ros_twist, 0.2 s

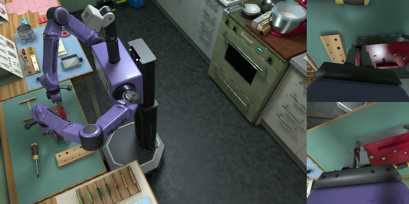R 398 -71 103, 0 0 -100, 13 99 0, 17. L 482 119 102, 0 0 -100, -27 -96 0, 17. Base. Camera 318 988 1309, -28 -54 -79, -90 44 1

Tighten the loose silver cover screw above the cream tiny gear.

right_twist: {linear: {x: 0.000, y: 0.000, z: 0.000}, angular: {x: 0.00, y: 0.00, z: 1.96}}
right_gripper: {position: 0.017}
left_twist: {linear: {x: 0.000, y: 0.000, z: 0.000}, angular: {x: 0.00, y: 0.00, z: 1.99}}
left_gripper: {position: 0.017}
cmd_vel: {linear: {x: 0.000, y: 0.000}, angular: {z: 0.00}}
